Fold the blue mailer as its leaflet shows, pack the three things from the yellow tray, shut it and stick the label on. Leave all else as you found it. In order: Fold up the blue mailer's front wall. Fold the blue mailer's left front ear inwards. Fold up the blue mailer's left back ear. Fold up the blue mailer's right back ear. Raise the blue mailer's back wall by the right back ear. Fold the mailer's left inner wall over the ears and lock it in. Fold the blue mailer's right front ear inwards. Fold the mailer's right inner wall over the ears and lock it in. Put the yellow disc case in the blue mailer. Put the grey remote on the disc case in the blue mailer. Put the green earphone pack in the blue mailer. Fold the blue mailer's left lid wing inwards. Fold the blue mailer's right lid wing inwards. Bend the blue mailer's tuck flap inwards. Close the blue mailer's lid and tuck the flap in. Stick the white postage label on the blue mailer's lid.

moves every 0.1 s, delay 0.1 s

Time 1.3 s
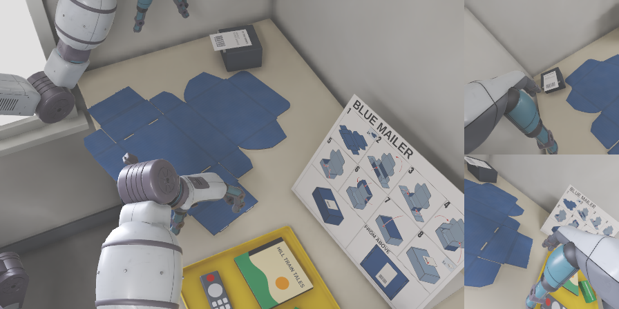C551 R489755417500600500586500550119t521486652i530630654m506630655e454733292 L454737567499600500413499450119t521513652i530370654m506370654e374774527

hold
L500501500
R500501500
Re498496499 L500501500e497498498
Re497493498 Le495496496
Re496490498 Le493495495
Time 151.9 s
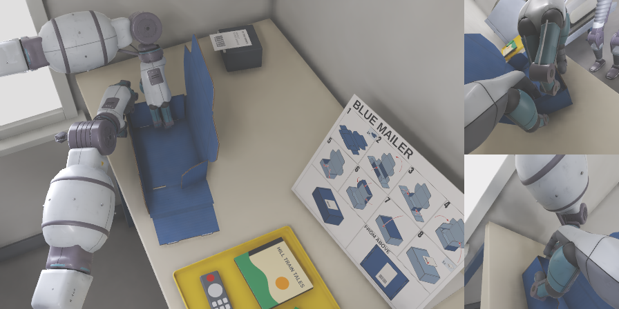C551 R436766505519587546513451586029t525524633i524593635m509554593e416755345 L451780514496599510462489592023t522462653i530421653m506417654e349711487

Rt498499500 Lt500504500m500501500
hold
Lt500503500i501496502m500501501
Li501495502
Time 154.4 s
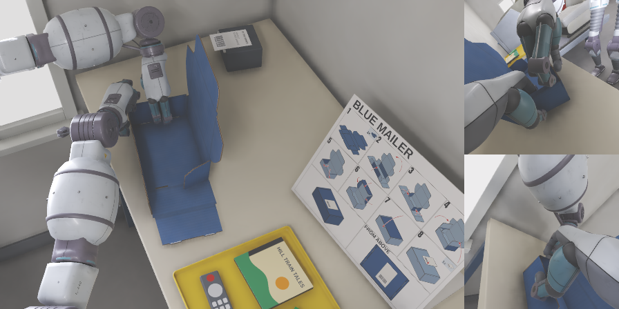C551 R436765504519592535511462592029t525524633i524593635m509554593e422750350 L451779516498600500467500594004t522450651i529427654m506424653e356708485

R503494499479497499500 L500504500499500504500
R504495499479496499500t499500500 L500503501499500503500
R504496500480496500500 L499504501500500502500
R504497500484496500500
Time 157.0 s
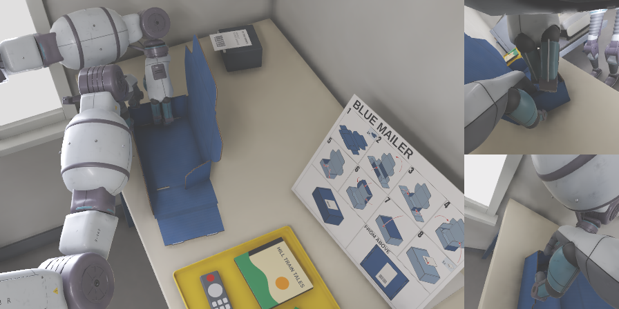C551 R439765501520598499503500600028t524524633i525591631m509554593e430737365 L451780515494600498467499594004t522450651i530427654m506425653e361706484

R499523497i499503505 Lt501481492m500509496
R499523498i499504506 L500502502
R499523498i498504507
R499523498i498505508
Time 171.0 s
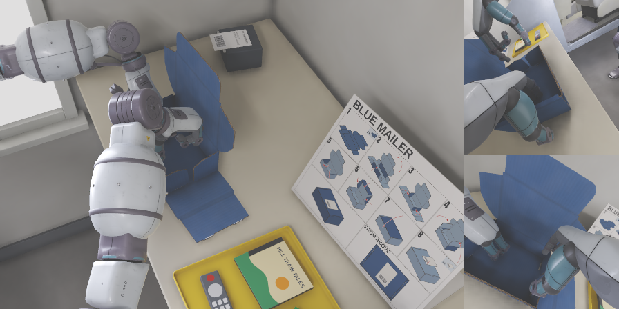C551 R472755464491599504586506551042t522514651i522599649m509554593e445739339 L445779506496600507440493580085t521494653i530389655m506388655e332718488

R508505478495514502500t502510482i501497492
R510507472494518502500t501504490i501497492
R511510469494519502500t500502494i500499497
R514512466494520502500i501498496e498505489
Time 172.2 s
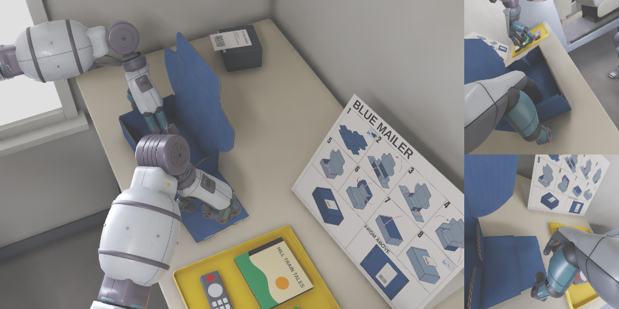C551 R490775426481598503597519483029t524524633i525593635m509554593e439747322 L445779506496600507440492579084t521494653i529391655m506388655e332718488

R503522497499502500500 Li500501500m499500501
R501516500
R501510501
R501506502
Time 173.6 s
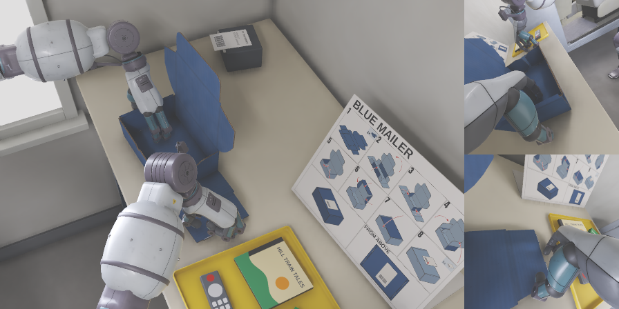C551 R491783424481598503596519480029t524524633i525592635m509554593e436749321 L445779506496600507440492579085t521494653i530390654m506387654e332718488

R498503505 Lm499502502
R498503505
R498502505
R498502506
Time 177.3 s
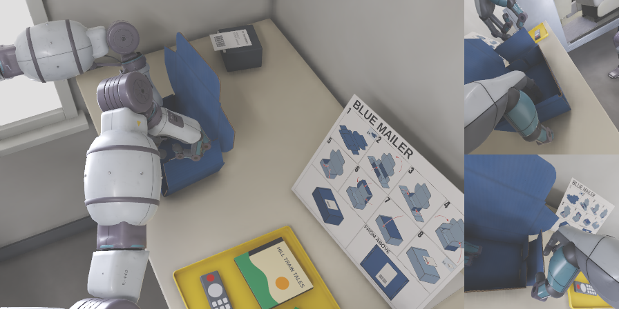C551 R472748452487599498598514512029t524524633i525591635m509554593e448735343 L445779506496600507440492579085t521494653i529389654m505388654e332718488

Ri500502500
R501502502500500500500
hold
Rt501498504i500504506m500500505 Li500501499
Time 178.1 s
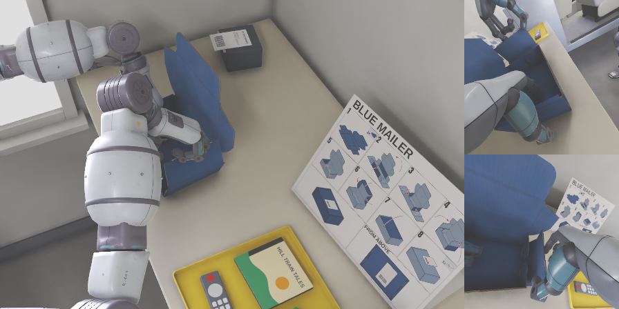C551 R472748452487599498598514512065t524507651i523617653m506567632e448735342 L446779506496600507439492579084t521494653i530390654m506389654e332718488

Rt497486499i504506500m500543511 Li499500501
Rt497495499i504502500m501521500
Ri505502499m500511499 Li500500501m500500502
Ri505502500
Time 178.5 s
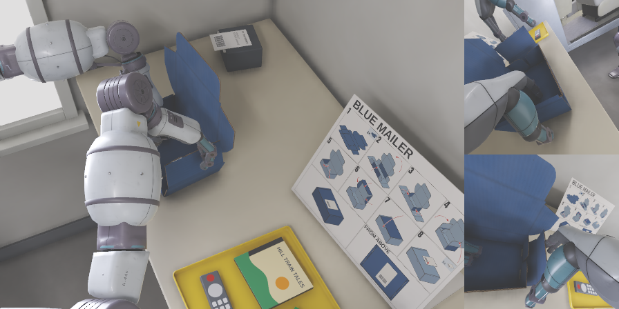C551 R472748452487599498598513512119t522487652i528629653m506628655e448735342 L445779506496600507439492579085t521494653i530390655m506388655e332718488

Ri504502500
Ri503501500m500501500
hold
Li500501500m499500501
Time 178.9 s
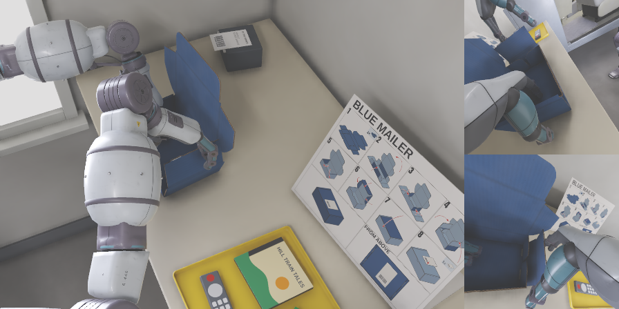C551 R472748452487599498598513512119t522487652i532630653m506630654e448735343 L445779506496600507439492579085t521494653i530390655m506388655e332718488

Ri500501500
Ri499501499
hold
Ri499501499
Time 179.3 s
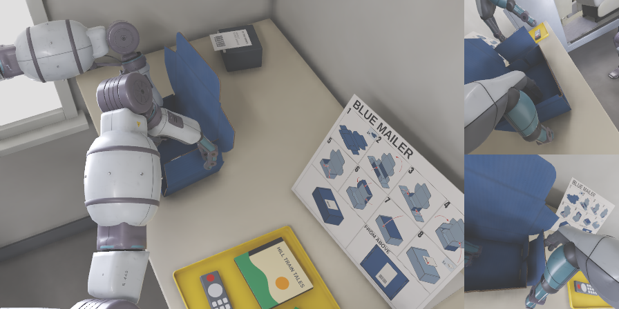C551 R472748452487599498598514512119t522487652i531629653m506630654e448735343 L445779506496600507439492579085t521494653i529390655m506388655e332718488

Ri499500500
Ri499500500
Li501501500
Ri500498500
Ri500496501
Li501501500
Ri500496502 Lm499500501
Ri500494502
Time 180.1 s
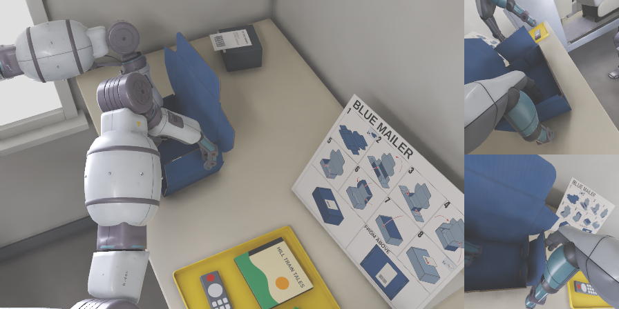C551 R472748452487599498598514512119t522487652i530627654m506630654e448735343 L445779506496600507439492579085t521494653i530390654m506388654e332718488

Ri500493502
Ri500494501
Ri500494501
Ri500494502
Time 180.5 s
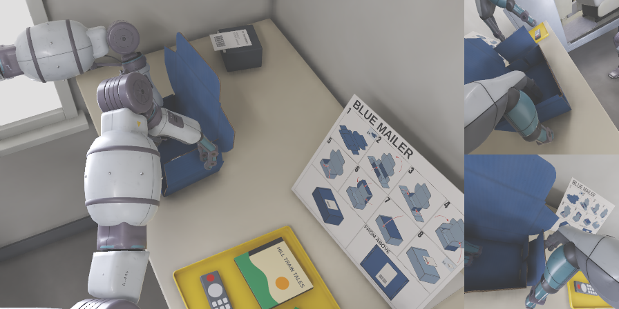C551 R472748452487599498598514512118t522486652i529620655m506630654e448735343 L445779506496600507439492579085t521494653i530390654m506388654e332718488

Ri500495502
hold
Ri500500499
Ri500503499
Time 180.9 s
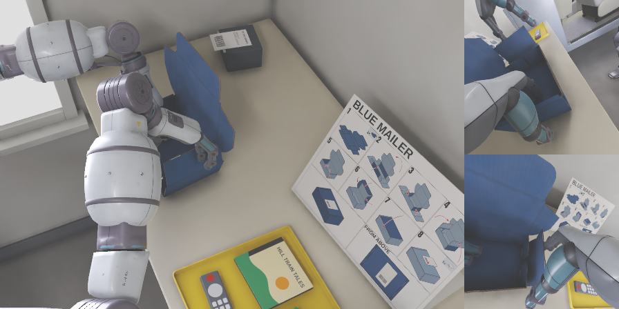C551 R472748452487599498598513512117t522486652i529617657m506630654e448735343 L445779506496600507439492579085t521494653i530390654m506388654e332718488

Ri500505498
Ri501503499
Ri501502500 Lm498499502
Ri501500501 Li501502501
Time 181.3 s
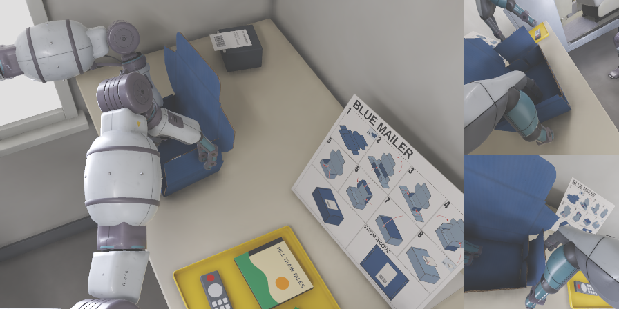C551 R472748452487599498598514512118t522486652i529621655m506630654e448735343 L445779506496600507439492579085t521494653i530390654m506388654e332718488

hold
Ri500500499
Ri500502499
Ri500504498
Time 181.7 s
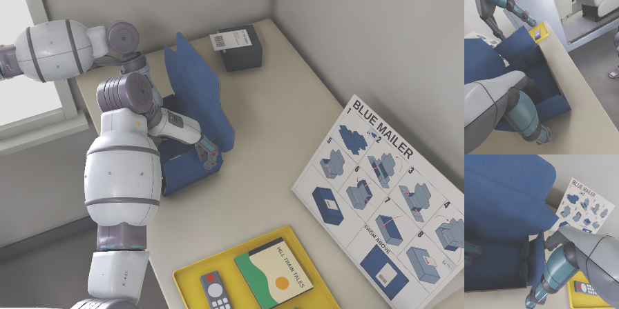C551 R472748452487599498598514512118t522486652i530620656m506630654e448735343 L445779506496600507439492579085t521494653i529390655m506388655e332718488

Ri501508497 Li502502500
Ri501510497
Ri501511496
Ri501511496
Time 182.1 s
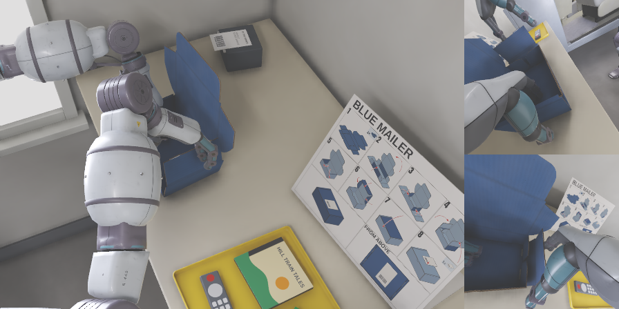C551 R472748452487599498598514512119t522486652i530625655m506630654e448735343 L445779506496600507439492579084t521494653i531390655m506388655e332718488

Ri501509496
Ri500509496
R501502502500499500500t500508501i500499500m500496500
R500501501500497500500t500512501i500493500m500493500 Li500501500
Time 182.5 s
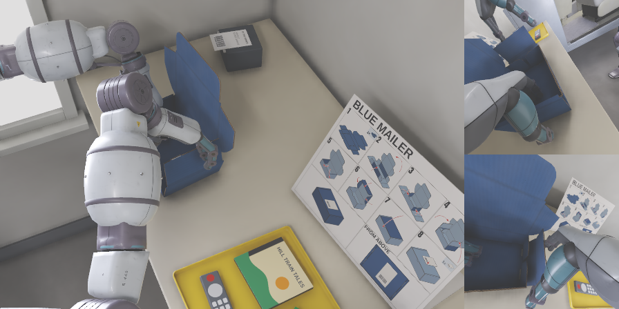C551 R472748452487599498598513512119t522488652i530628654m506630654e448735342 L445779506496600507439492579084t521494653i531390655m506388655e332718488

R499500501501495500500t500514501i500490500m500490500
R497499501502492499500t499512500i500491499m500489500
R495499500503488499500t499511500i500492500m500489500 Lm499499501
R494499500504486499500t500511500i500491500m500489500 Li500500501
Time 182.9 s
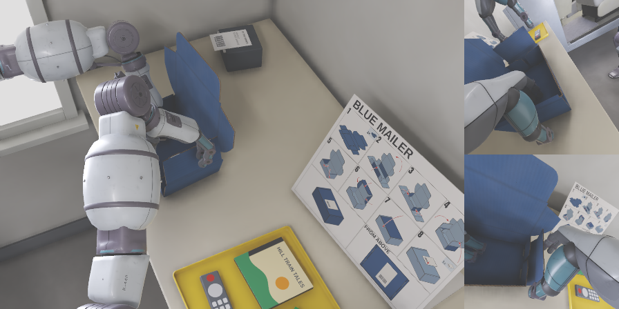C551 R470747451488599500596511526088t521506653i529616654m506615654e449735339 L445779506496600507440492579084t521494653i530390654m506388654e332718488

R495500500504484499500t500508500i500489500m500489500
R496500501504483498500t500506500i500488500m500489500 Lm499499501
R497502501503482498500t500504500i501489500m500490500 L498515502m499499501
R498505502502482498500t500504500i501494500m500495500
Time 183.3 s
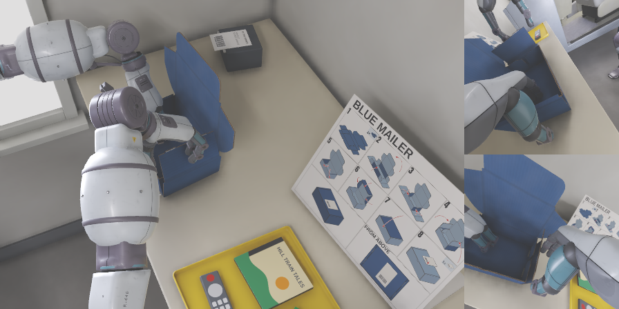C551 R468747451491600502589507546069t521513653i529604654m506603654e452736331 L445779506496600507440492579085t521494653i530390655m505387655e332718488

R500507503501481498500t500499500i501500500m500501500 Li500501500
R501508503501481498500t500506500i500496500m500498500e510494482
R502508504501481497500t501514499i500490500m500495500e511493483 Li499501500
R503508504501480497500t501522498i500485499m500492499
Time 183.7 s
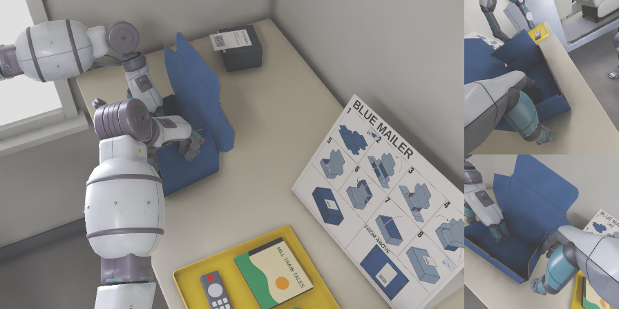C551 R468749452496600501571503570053t522523653i530596654m506598654e455733324 L445779506496600507440492579085t521494653i530390655m505388654e332718488

R503508505501480498500t500497500i500501500m500499500 Lm500500501
R505508505500480498500i500507501
R505508507501480498500i500511501
R506508507501480497500i500508500m500502500
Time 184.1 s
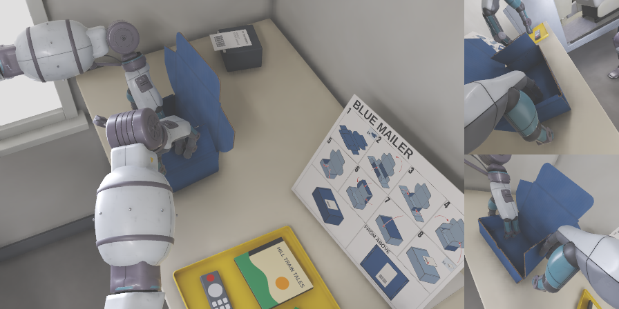C551 R469751453499600500552500586059t522518653i529597655m506598654e459730320 L445779506496600507440492579085t521494653i530390655m505388654e332718488

R506508507502480498500i501507500
R506508507503480499500i501506500
R507508507503481499500 Li499500499
R507508507504481500500 Lm501500501
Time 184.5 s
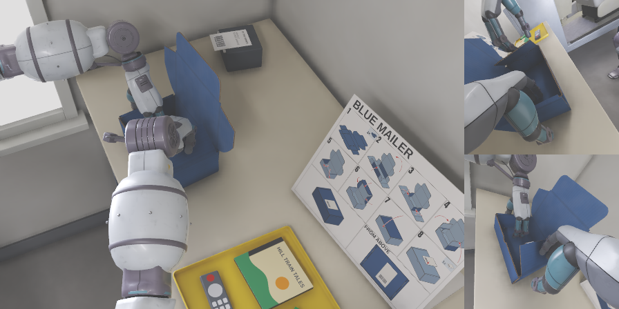C551 R472754455502600504523496597063t521517653i530600654m506599654e462727317 L445779506496600507440492579085t521494653i530390654m505388654e332718488

R508507507505481500500
R508508506505481500500
R508508505506481500500 Li500500501
R508507505507481501500
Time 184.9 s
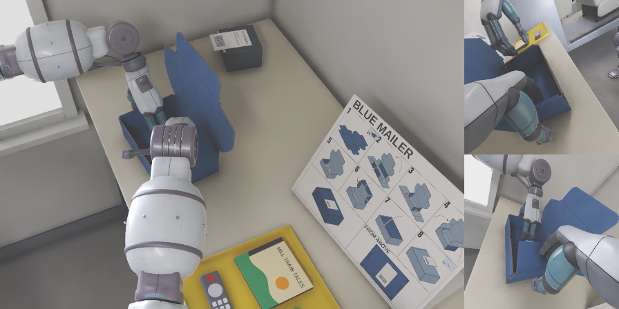C551 R474756457501599511499489599063t521517653i530601654m506600654e465724314 L445779506496600507440492579085t521494653i530390654m506388654e332718488

R508507504508482502500i500502500
R508508504509484502500 Lm500500502
R507510503511486503500i500501500
R506511502513488504500i500500501
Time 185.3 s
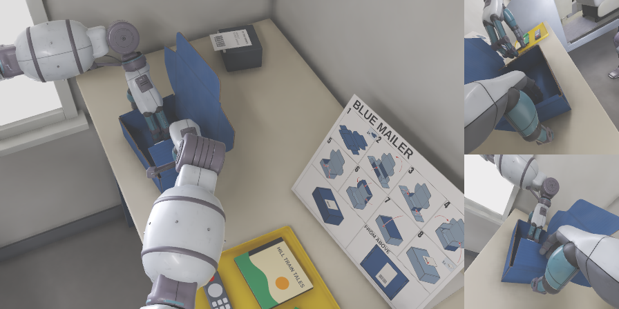C551 R476758459494597524476476594064t521516653i530602654m506600654e465724313 L445779506496600507439492579085t521494653i530390655m506388654e332718488

R505512503514490505500
R504513504514491505500i500499500
R503513506512492504500i500499500 Li499500500
R501512508508493503500
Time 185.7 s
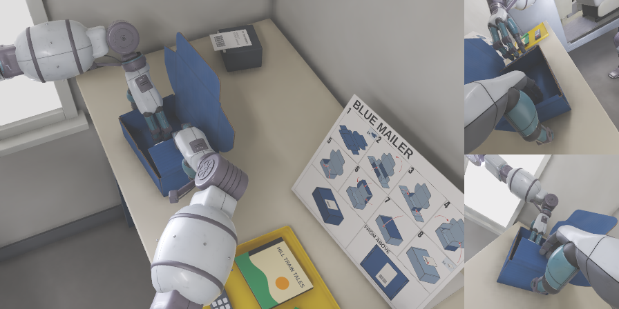C551 R477761460484590541467456583063t521516653i530600655m506600654e459731313 L445779506496600507439492579085t521494653i530390655m506388654e332718488

R499510510503494501500
R496508513498495499500
R496507513495496498500i500499499
R496507512493497497500
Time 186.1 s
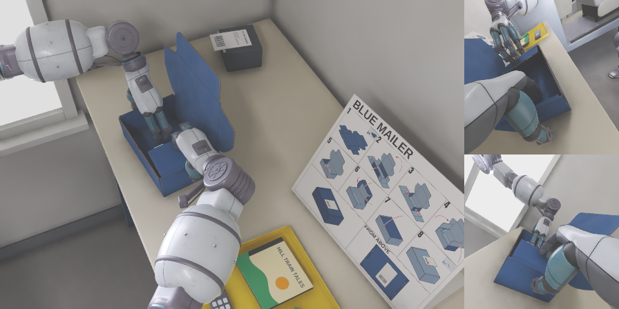C551 R475763464481590539460456580062t521516653i530599655m506599654e459731319 L445779506496600507440492579085t521494653i530390655m506388654e332718488

R498506510494498497500i500499500m500500501
R500504508495498498500
R500504505
Rt499502500
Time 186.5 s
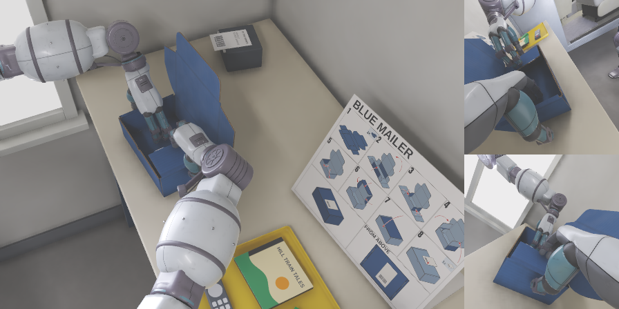C551 R475764466483592534457462582064t522514653i530599655m506599655e460728323 L445779506496600507439492579085t521494653i530390655m506388654e332718488

R500504503499500500500t499503500
Rt499504500m500501500
hold
Rt499502500i500498500m500498500
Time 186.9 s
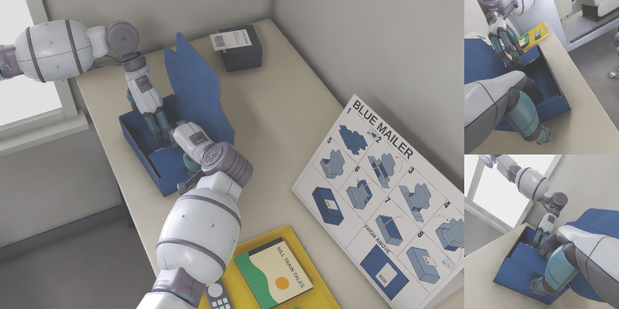C551 R475764466483593533457463582064t522514653i530599655m506599654e461728324 L445779506496600507439492579085t521494653i530390655m506388654e332718488

R500504503498500499500t499501500i500495500m500494500
R500505503495500498500i500491500m500491500
R500508502491500496500i500489500m500488500
R500510501488499494500i500489500m500487500
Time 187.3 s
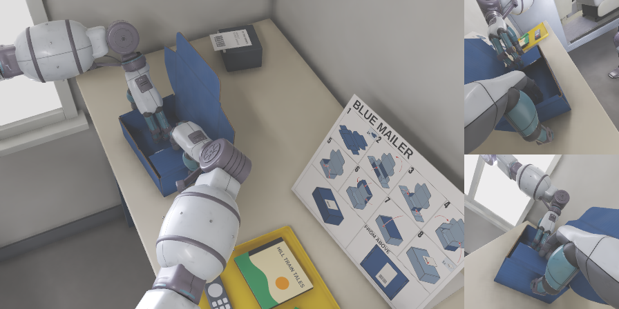C551 R475766466487596525455471585055t521514653i530589655m506591655e462726325 L445779506496600507439492579085t521494653i530390655m506388654e332718488

R500511501486499492500t500507500i500498499m500499499e512482512
R501511501485500492500i500501499e512481515
R501512501485500493500e509483516
R501514501487500494500
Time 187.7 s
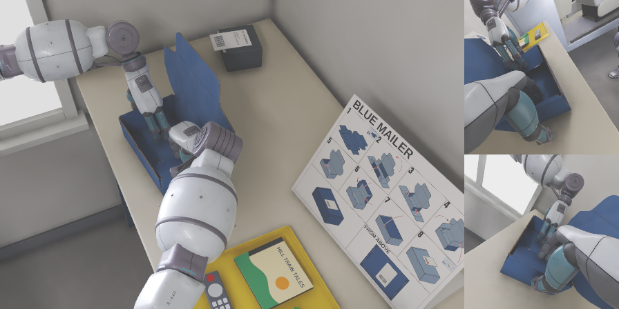C551 R475770465497600506453493588049t521521653i530588654m506592654e466719330 L445779506496600507439492579085t521494653i530390655m506388654e332718488

R502513502489500494500 Lm501500501
R502513501490500495500 Li500500501
R502511501493500497500t500504500i500496500m500496500
R502512500495500498500
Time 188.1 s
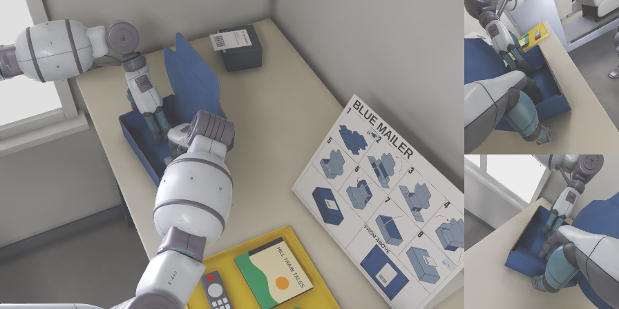C551 R476773464503600495453506588047t521522653i530587654m506591654e467716336 L445779506496600507439492579085t521494653i530389655m506387655e332718488

Rt500504500 Lm500501501
Rt500504499i500497500m500497500
Rt500504499i500497500m500497500
Ri500496500m500497500 Lm500502501
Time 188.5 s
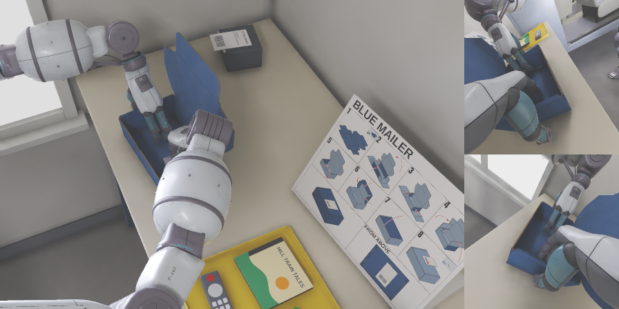C551 R476775464504600493453508588037t522527652i530584654m506587654e467716337 L445779506496600507439492579085t521494653i530390655m506387655e332718488

Rt500502500i500496500m500497500
R502502501499500500500t500503500i500496500m500497500 Li499500499
R503503500i500496499
R503506500498500500500t500504500i500496499m500497500
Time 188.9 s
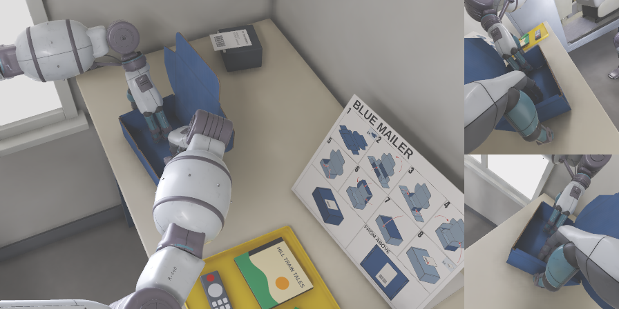C551 R476775463504600493453509588033t522529652i530582654m506584654e467716337 L445779506496600507439492579084t521494653i530390654m506388654e332718488

R502509500498500499500t500504500i500495499m500497500
R501510501m500497500
R501510501499500500500t500503500i500496500m500497500
R502509501t500505500i500496500
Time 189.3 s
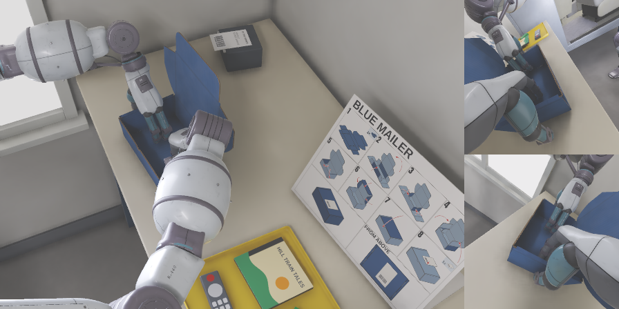C551 R477777463505599491453510588028t522531653i530578654m506581654e467716338 L445779506496600507440492579084t521494653i530390654m506388654e332718488

Rt500507499i500496500m500497500 L498516502i500500501
R501505501t500508498i500495499m500497499
Rt500509498i500494499m500496499
hold
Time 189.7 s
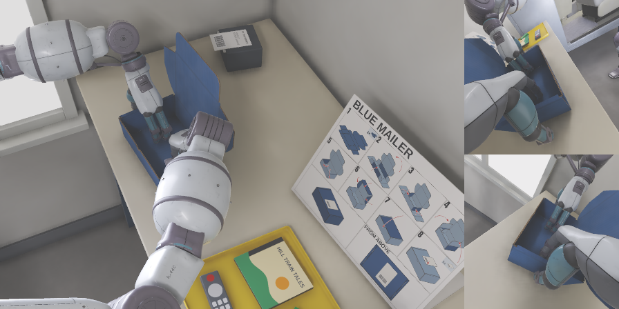C551 R477778463505599491453510588025t522532653i530576654m506579654e467716338 L445779506496600507439492579084t521494653i530390655m506388654e332718488

Rt500506499i500496499m500497500
Rt500505499i500497499m500498500 Li500499500
R502504500501500501500t501513497i499492498m500496499 L498515502
R503502499503500501500t501515497i499491498
R504501498503500502500t501516496i499490497m500495498
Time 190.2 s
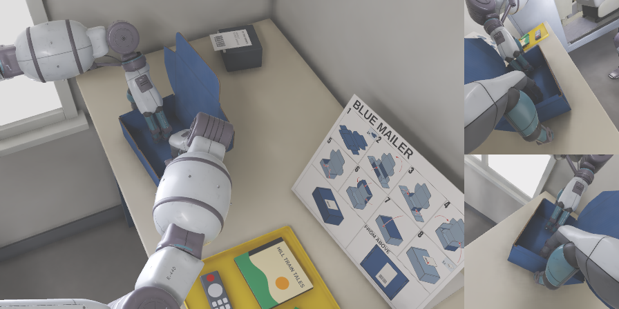C551 R477778463504600494453507588024t521533653i530576655m505579655e466717336 L445779506496600507439493579085t521494653i530390655m506388654e332718488

R504500498503500502500t502516496i500489497m501494498
R504500498502500502500t502516496i500488496m501493497
R504500498502500501500i500487496m501492497 L497515502
R503500499502499501500t501516496i499485495m500491497
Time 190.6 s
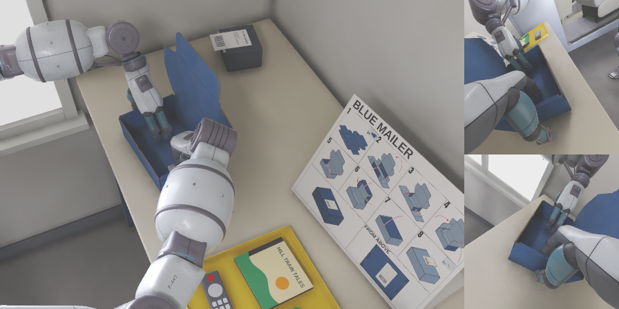C551 R477778462502600497453503588019t522537652i530576654m506578654e466718334 L445779506496600507440492579085t521494653i530390655m506388654e332718488

R503499499502499501500
R503499499t501516495i500485495m500492497
R503499500501500501500t501516495i500486495m500493498 Li499499500
R502499501501500501500t501516495i500486495m500493498
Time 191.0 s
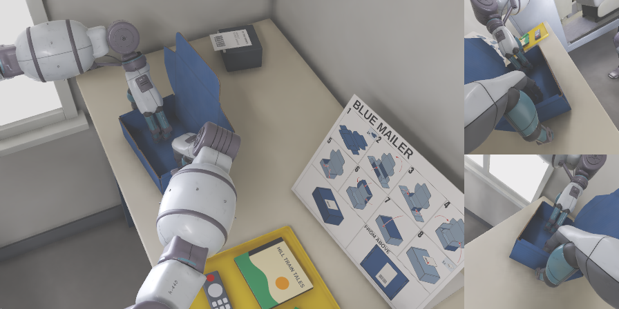C551 R478778461501600499452501588009t522542651i530570653m506572653e466719332 L445779506496600507440492579085t521494653i530390655m506388654e332718488

R501499501t501516495i499487495
Rt501517495i499488496m500495499
Rt501519494i500487496m501495499
Rt502520493i500485495m501494498
